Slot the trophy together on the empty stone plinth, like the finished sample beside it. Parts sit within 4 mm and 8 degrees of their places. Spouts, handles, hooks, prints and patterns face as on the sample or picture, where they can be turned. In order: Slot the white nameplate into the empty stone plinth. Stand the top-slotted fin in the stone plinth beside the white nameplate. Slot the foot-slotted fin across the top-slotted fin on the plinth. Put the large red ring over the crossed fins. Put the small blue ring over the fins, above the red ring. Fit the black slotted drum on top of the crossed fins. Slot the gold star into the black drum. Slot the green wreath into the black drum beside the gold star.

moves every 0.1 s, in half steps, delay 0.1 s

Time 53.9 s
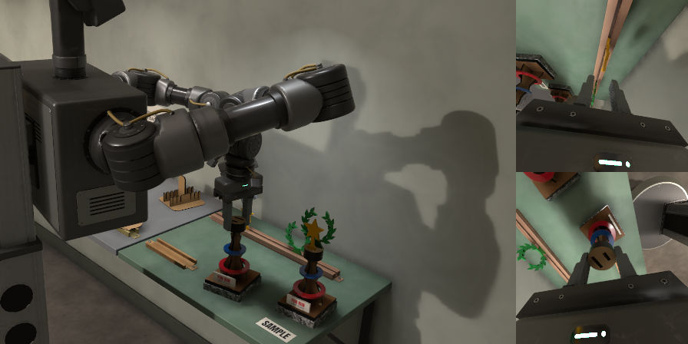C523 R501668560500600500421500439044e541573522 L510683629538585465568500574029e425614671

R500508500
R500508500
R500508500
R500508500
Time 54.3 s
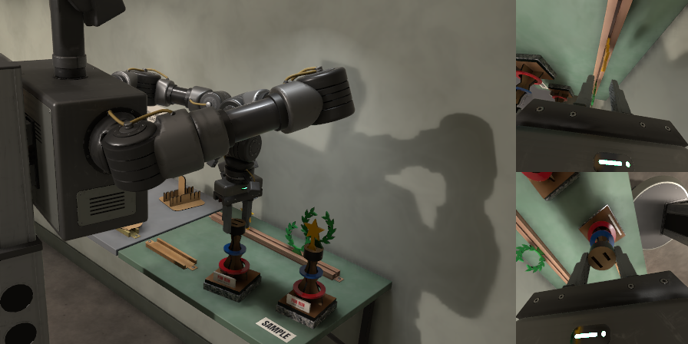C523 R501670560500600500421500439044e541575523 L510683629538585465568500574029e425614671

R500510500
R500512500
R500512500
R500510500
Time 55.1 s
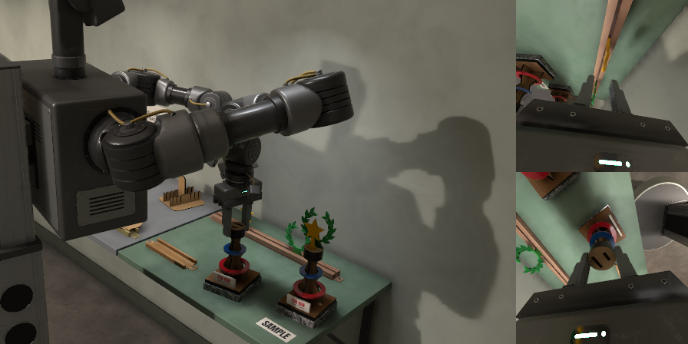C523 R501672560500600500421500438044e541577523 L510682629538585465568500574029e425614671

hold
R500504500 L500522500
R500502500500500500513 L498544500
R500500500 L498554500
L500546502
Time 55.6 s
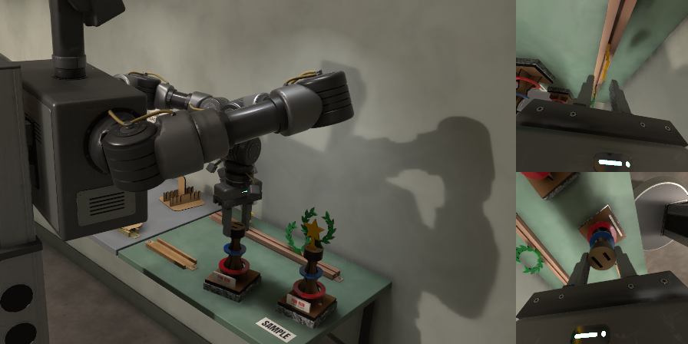C523 R501672560500600500421500438057e541577523 L510690629538585465568500574029e425619670

L500532500
R500498498 L500514500500500500471
R500492500 L500504500
R500482500
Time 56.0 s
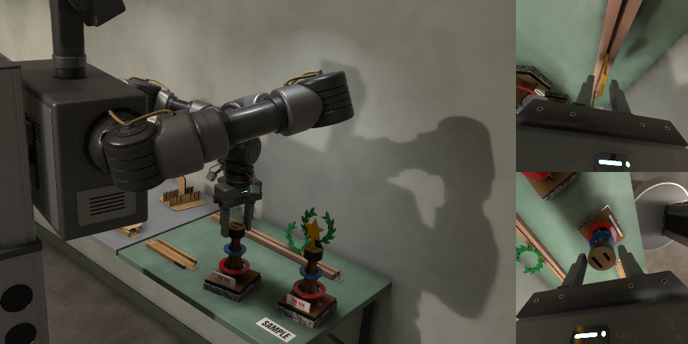C523 R501672560500600500421500438057e541576523 L510694629538585465568500574023e425621669

R500470500
R503462503500500500472
R521462525503498503500e502472480
R543470550507494508500e507484475
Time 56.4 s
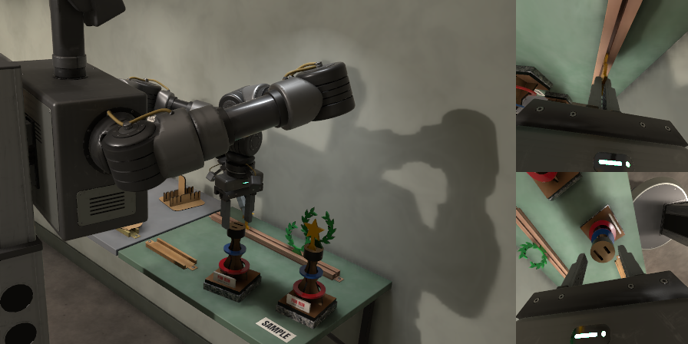C523 R503665562499600501422500438042e541571521 L510694629538585465568500574004e425621669

R561494568510492510500e513510478 L500496500
R569516578512492513500e512530490 L500490500
R574528583514490513500e510540500 L500478500
R576530586514490511500e506540509 L499466496
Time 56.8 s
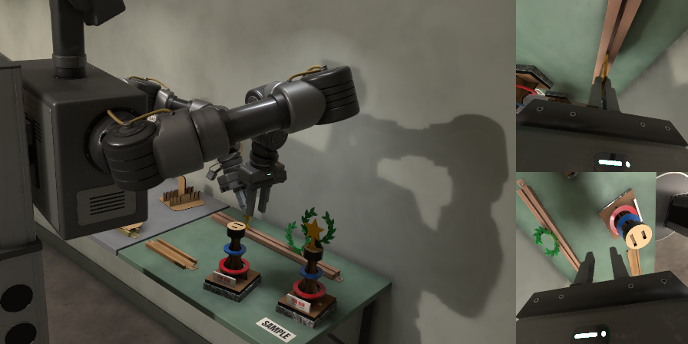C523 R517666577490599508426498433029e543575518 L510692629538585465568500574004e425620670

R574530585514490511500e499540522 L496446479502498498500e500466508
R572530585514492511500e493538533 L497426458504496499500
R569530580514492509500 L494422431507494497500
R565530571512492509500 L490428410507494497500
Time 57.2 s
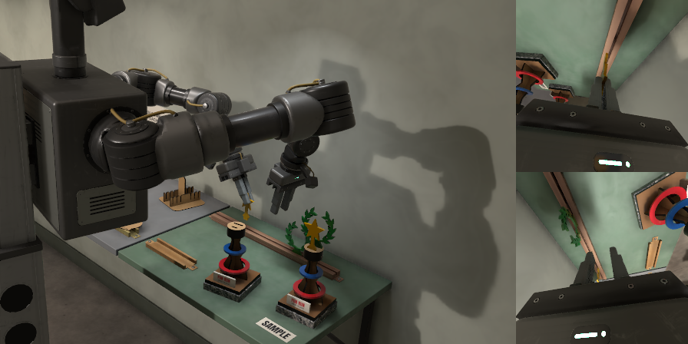C523 R532672595481597516431499428029e542583525 L509678621540586468565497576004e427612670

R545534550509494506500 L489434399507492495500
R524534530508498502500 L489436397507492495500
R508526512504500501500 L489440396507492495500
R503514503 L489444396507492495500
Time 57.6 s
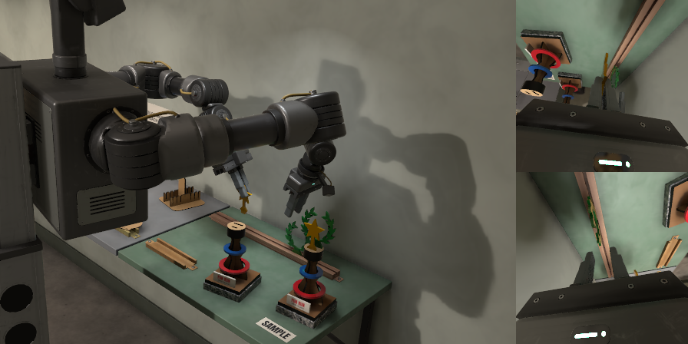C523 R539678602478595520433500426029e540589530 L506665600545586475561491579004e437605664

R500506500 L489446389508490493500e586418430
L488450391508490493500e588384410
L486454391509490496500e584376393
L487458389507490495500e577380367
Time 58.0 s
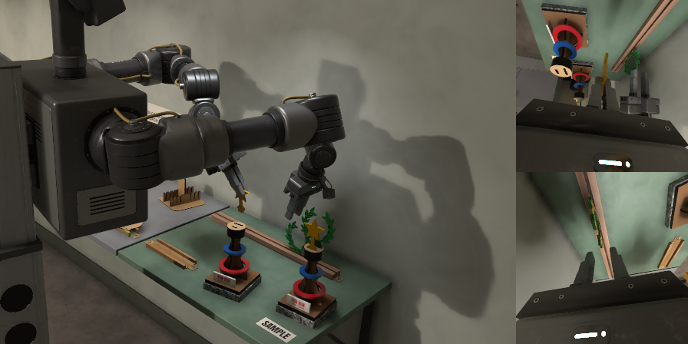C523 R539679602478595520433500426029e540590530 L504655577551585484555483582004e455585646

L487464389507490495500e566392354
L487472397507492495500e546400350
L489492424505494495500e529438381
L494512452503496497500e520480425
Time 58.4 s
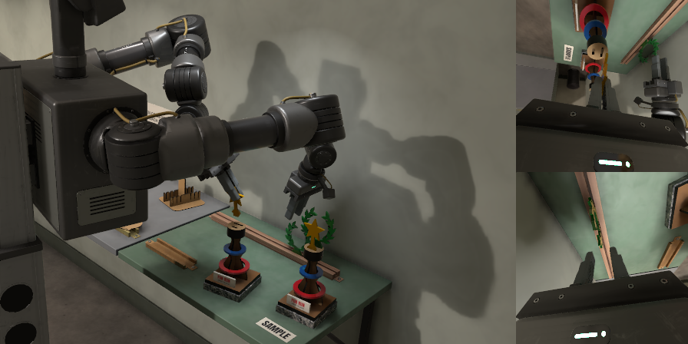C523 R539679602478595520433500426029e540590530 L501649558554583491549477584004e464568623

L498520481
L501514496
hold
hold
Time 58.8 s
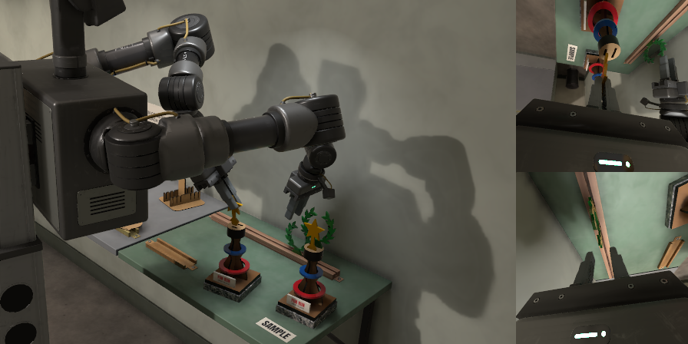C523 R539679602478595520432500426029e540590530 L501652554555583492548476584004e467567613

hold
hold
hold
hold
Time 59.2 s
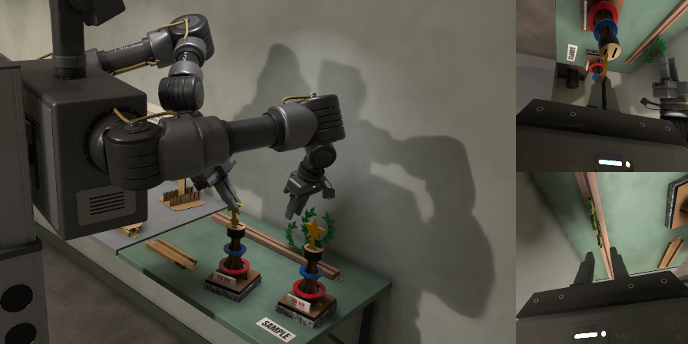C523 R539679602478595520432500426029e540590530 L501652554555583492548476584004e467567613

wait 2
L500506502
L499510504
L500508502
L498504500
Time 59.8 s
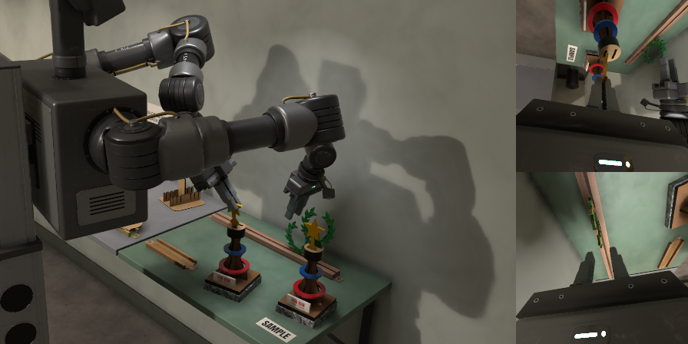C523 R539679602478595520432500426029e540590530 L501653555555583492548476584004e467568614

L498502498
L498502498
L497502497
L497500495
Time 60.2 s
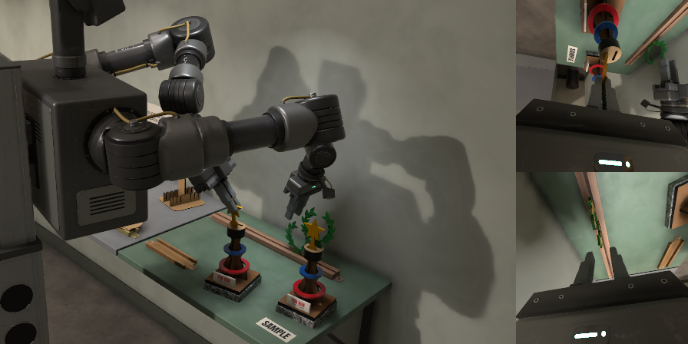C523 R539679602478595520432500426029e540590530 L501654554555583492548476584004e467568613

L500500500493500503500
L503500503489500506500
L502500509486500507500
L502500509486500507500
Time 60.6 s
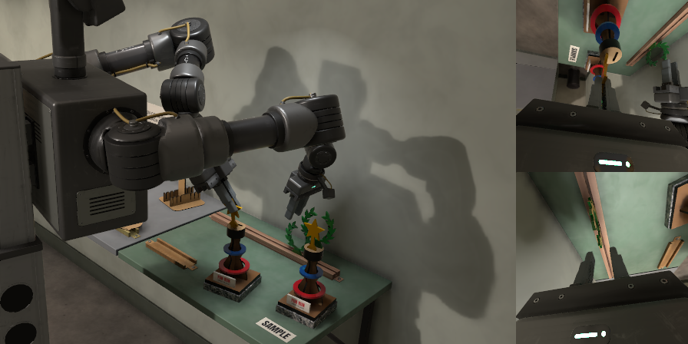C523 R539679602478595520432500426029e540590530 L501654554554584489548480585004e467570617

L505502507486500507500
L505502505486500507500
L503502507486500507500
L502504509486500507500
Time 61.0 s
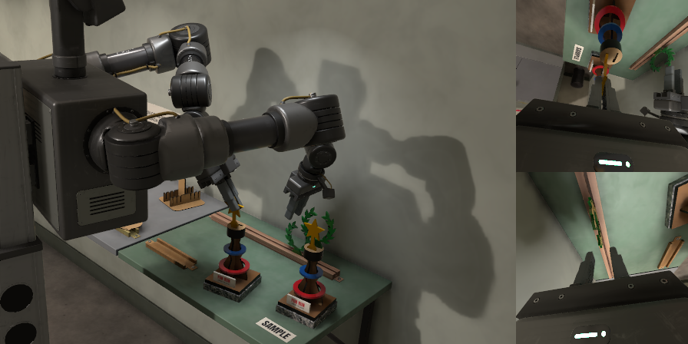C523 R539679602478595520432500426029e540590530 L502654556549585480549492587004e464575628

L503506507491500506500
L503508505495500503500
L502510500498500502500
L500512500
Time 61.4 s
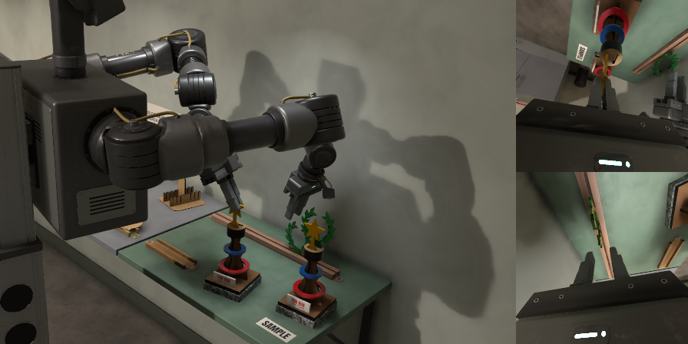C523 R539679602478595520432500426029e540590530 L502655557546585474549500587004e462579633

L500514500
L500514500
L500516500
hold
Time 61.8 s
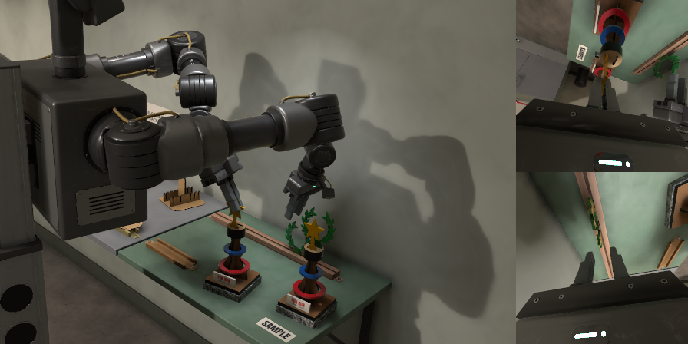C523 R539679602478595520432500426029e540590530 L502656557546585474549500587004e462579633

hold
R503522503 L500510500
R503540503 L500504500502500502510
R502550500 L500502500
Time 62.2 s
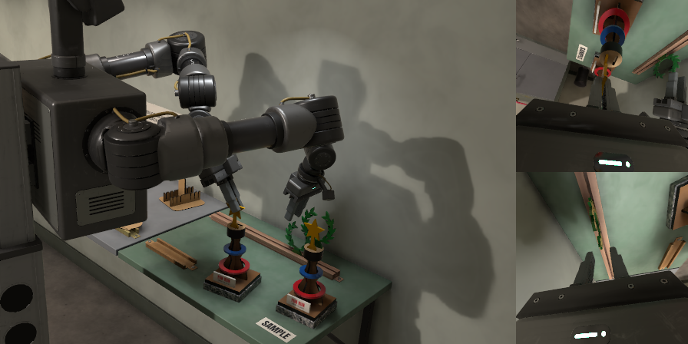C523 R539683602478595520432500426029e540593531 L502656557546585474549500587004e462579633

R502542502 L500500500
R500528500500500498500
R500512500500500498471 L500496500
R500504500 L500488500
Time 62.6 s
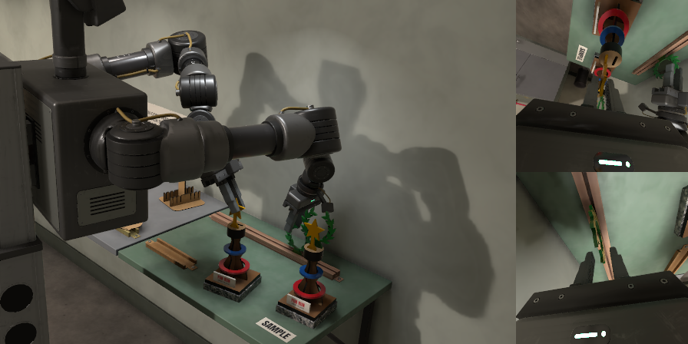C523 R539689602478596520433500426029e539597532 L502656557545586475549500587014e463579633

L500474500
L498454500e490456498
L495438503
L481434523
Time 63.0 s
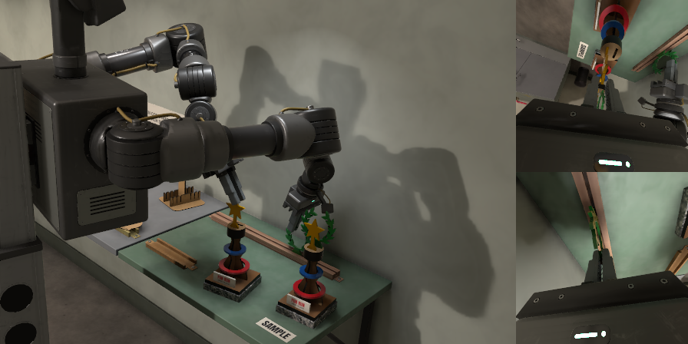C523 R539690602478595520433500426004e539597532 L502647557545586475549500587014e461571633

L466440546
R500494500 L448458571
R498488502 L437478585
R498478500 L435488586e423492584
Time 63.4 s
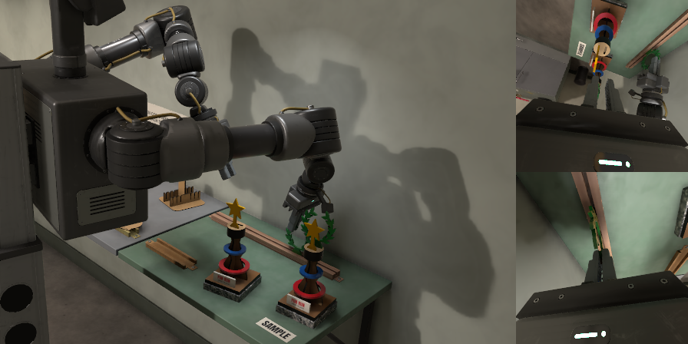C523 R539688602478596520432501426004e539596532 L492638570545585475549500587014e449565646

R497468497 L440492579e422496578
R484444486498496502500 L455494560e437498556
R467424471493494503500 L469496540e455500538
R445420452491490506500e511432468 L481498521e475502521
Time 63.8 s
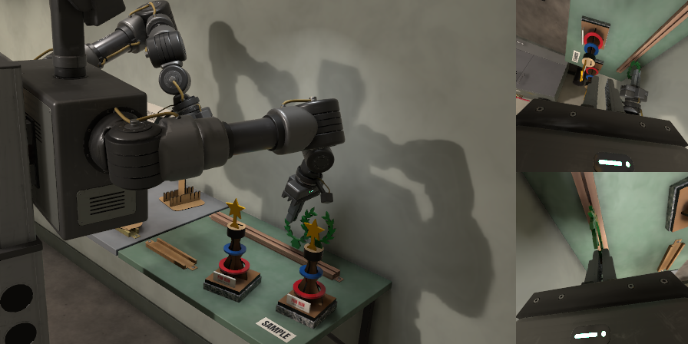C523 R536678600477596518434499425004e541589529 L483636584545585474549500587014e436564659

R429422438488488508500 L492498510e485500511
R423426431488488508500 L497498503
R421426430488486510500
R418426432488486510500 L500500500
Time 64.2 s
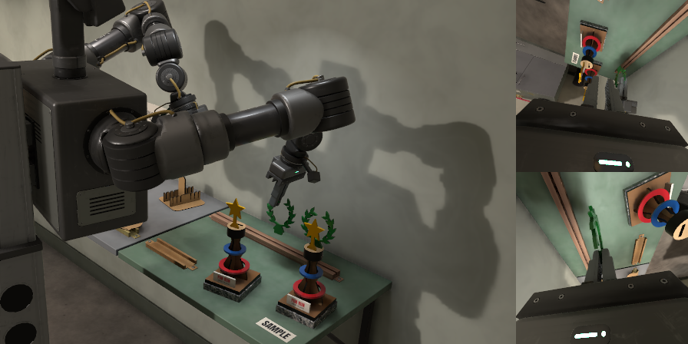C523 R520662586472595509441490420004e543577520 L481636585545585475549500587014e434564660

R418428432488486510500
R422430434488488510500e498454473
R426434435488488510500e495456476
R443462451490490508500
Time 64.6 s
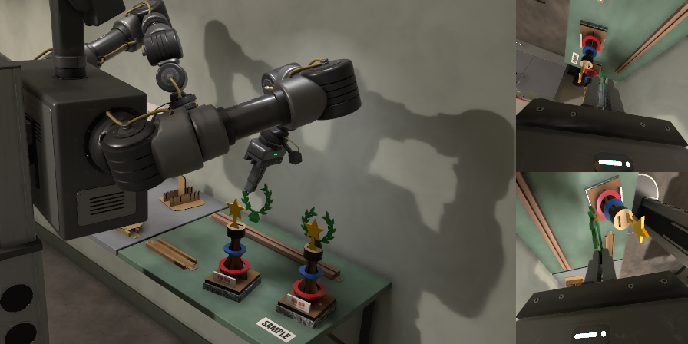C523 R504648573466594499449480416004e542567514 L481636585545586475549500587014e434564660

R462492467492494507500
R481510484
R493512494500498502500
hold
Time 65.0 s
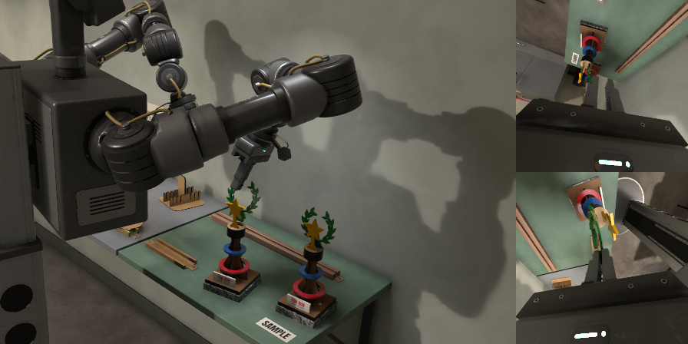C523 R499647569463593495452476416004e543567513 L482636585545586475549500587014e434564660

hold
hold
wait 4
R500502500
R500508500
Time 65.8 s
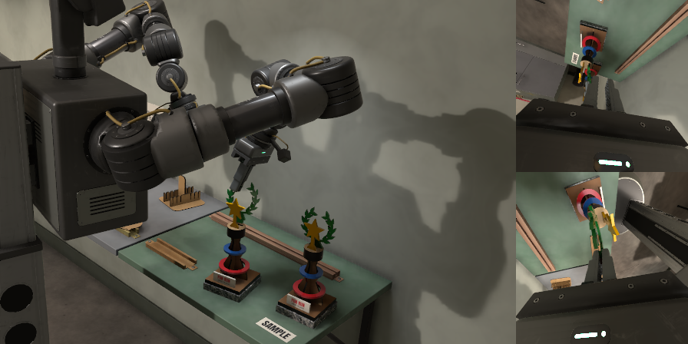C523 R499648569463593495452477415004e543568513 L481636585545586475549500587014e434564660

R500510500
R500508500
R500506502
hold
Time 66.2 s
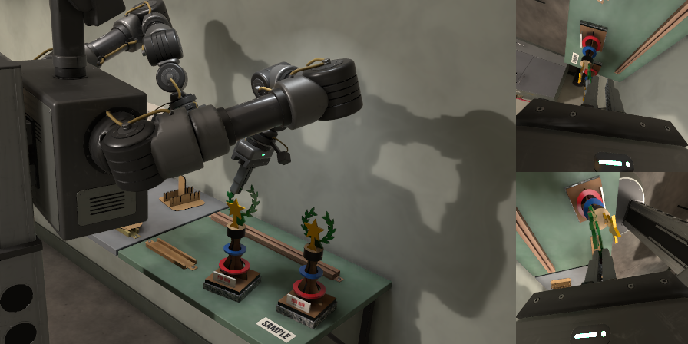C523 R499650569463593495452477415004e543569514 L482636585545586475549500587014e434564660

R500502502
R501502504
R503502505
R500500500504500499500
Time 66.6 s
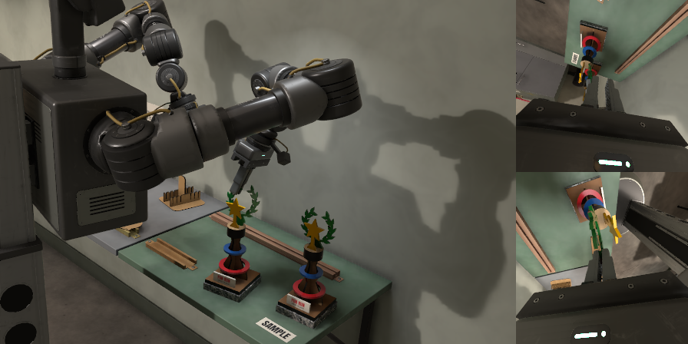C523 R499650569463593495453476415004e543569514 L481636585545586475549500587014e434564660

R497500495509500496500
R495500493514500493500
R495500493514500493500
R497502493511500494500
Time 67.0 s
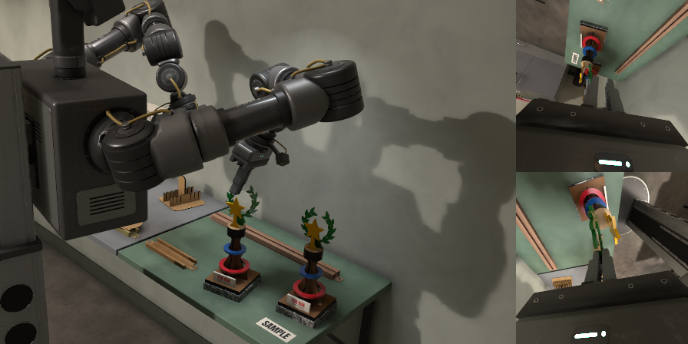C523 R499650568467594501452484414004e544569510 L481636585545586475549500587014e434564660

R497502493511500494500
R497502493511500494500
R495504493511500494500
R495504493511500494500
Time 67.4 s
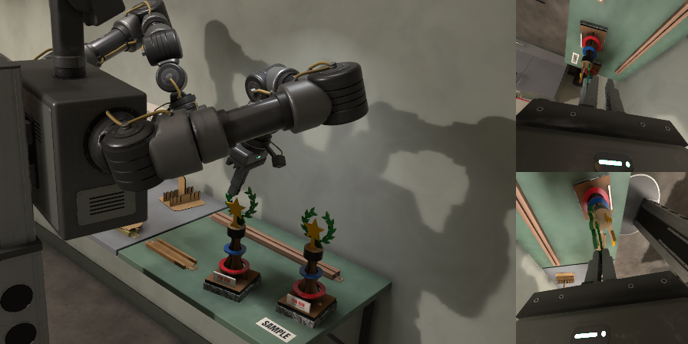C523 R498650567471595508451492413004e545569506 L481636585545586475549500587014e434564660

R495506493511500496500
R497508493507500497500
R499512496504500499500
R498516498
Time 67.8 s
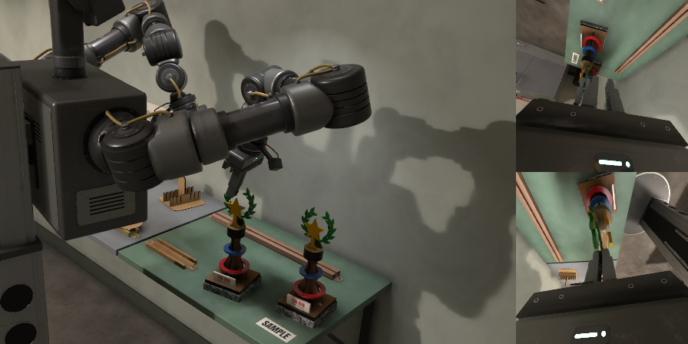C523 R497650566474596514451500413004e546570504 L481636585545586475549500587014e434564660

R500518498
R500520498
R500524500
hold
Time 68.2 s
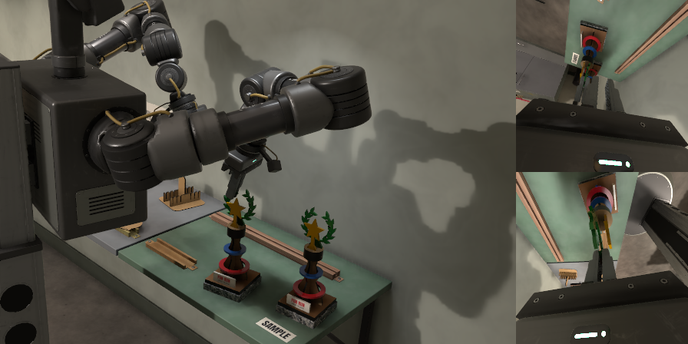C523 R497651565475596515451501413004e546571504 L481636585545585475549500587014e434564660

hold
R502500500500500500500
hold
R500502500
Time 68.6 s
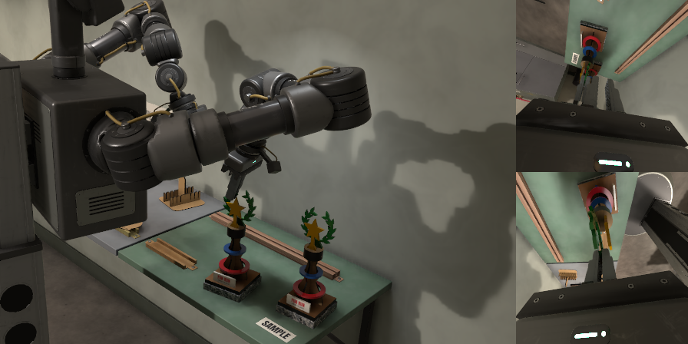C523 R497651565475596515451501413004e546571504 L481636585545586475549500587014e434564660

hold
hold
hold
R500502500500500502510
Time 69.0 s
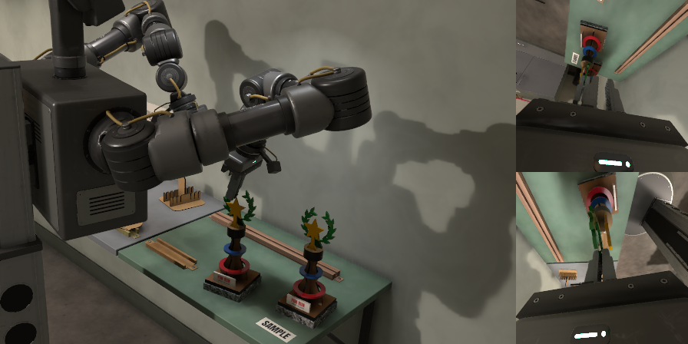C523 R497651565475596515451501413004e546571504 L481636585545586475549500587014e434564660

R500500498499500504500
hold
R500498500
R500488500
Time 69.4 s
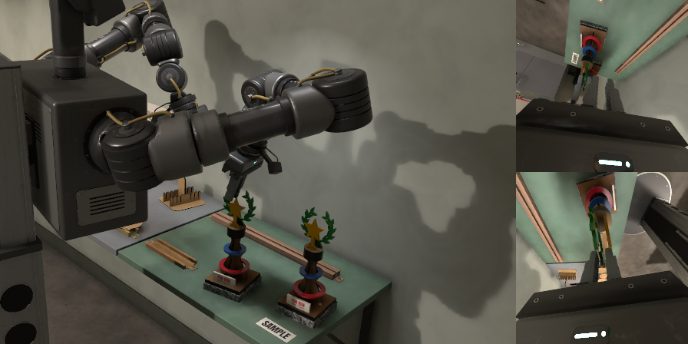C523 R497651565473595515451500413014e547571503 L482636585545586475549500587014e434564660

R500476500
R500458500
R500440500500500500540
R500418500500500500540
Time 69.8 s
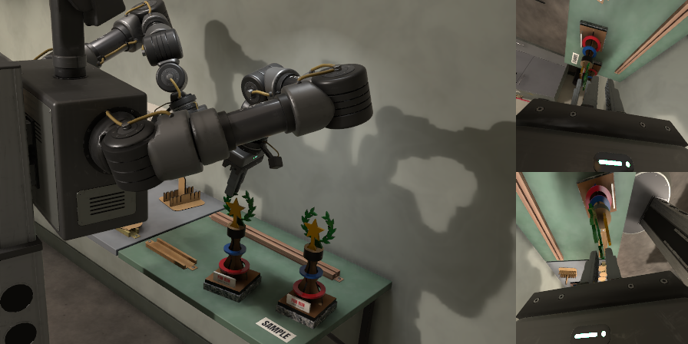C523 R497645565473595515451500413014e545566501 L482636585545586475549500587014e434564660

R500408500500500500540
R498416500500500500540e477442483
R498438500498500500540
R500464500
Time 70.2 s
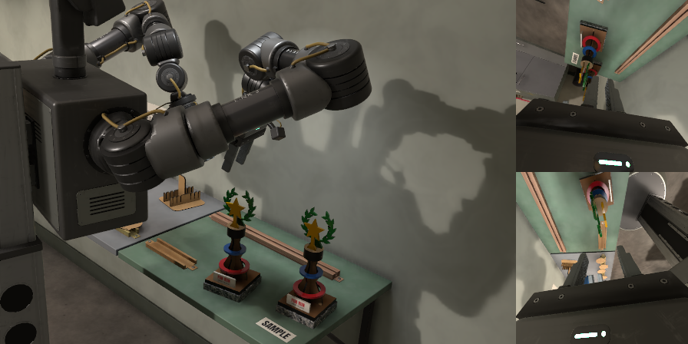C523 R497628565474595515451500413067e541555498 L481636585545586475549500587014e434564660

hold
R500500500
hold
L500500500500500500540
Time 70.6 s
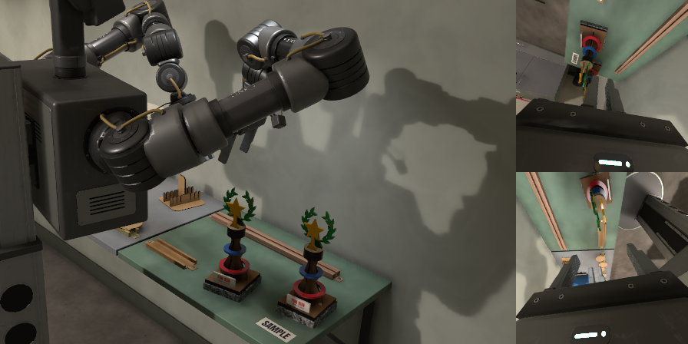C523 R497625565473595514451499413085e541554497 L482636585545586475549500587014e434564660

L500500500500500500540
L500500500500500500540
L500500500500500500540
L500500500500500500540
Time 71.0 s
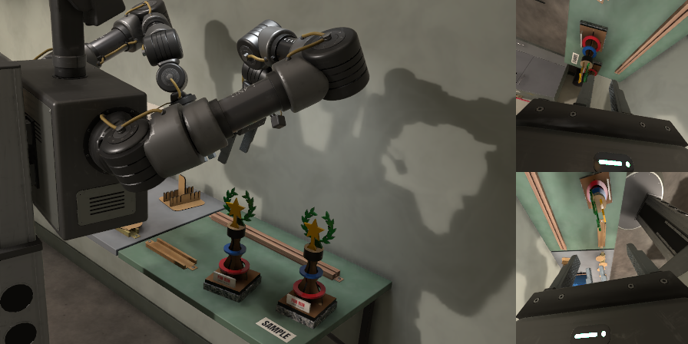C523 R497625565473595514451499413085e541554497 L482636585545586475549500587043e434564660

L498500500500500500540
L498500500500500500528
hold
hold
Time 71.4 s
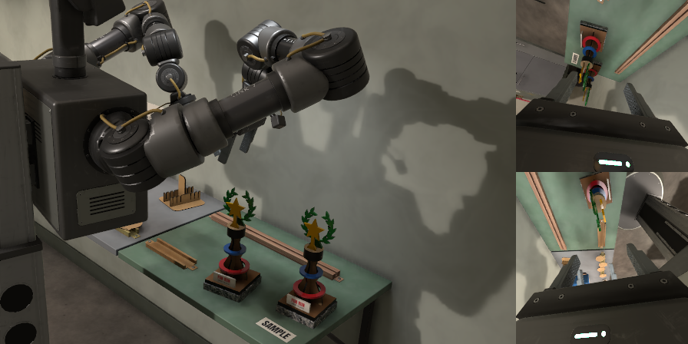C523 R497625565473595514451499413085e541554497 L481636585545586475549500587085e434564660

hold
hold
hold
hold
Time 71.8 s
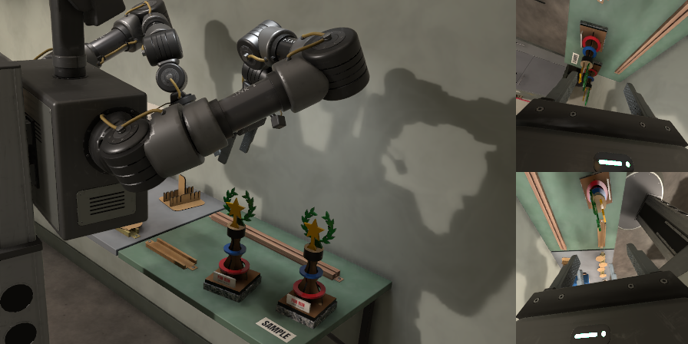C523 R497625565473595514451499413085e541554497 L481636585545586475549500587085e434564660

hold
hold
hold
hold
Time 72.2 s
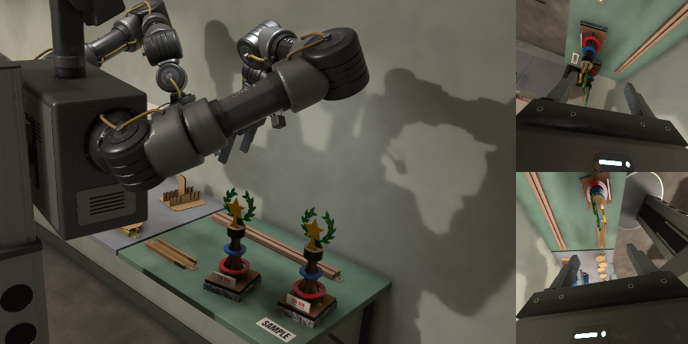C523 R497625565473595514451499413085e541554497 L481636585545586475549500587085e434564660

done
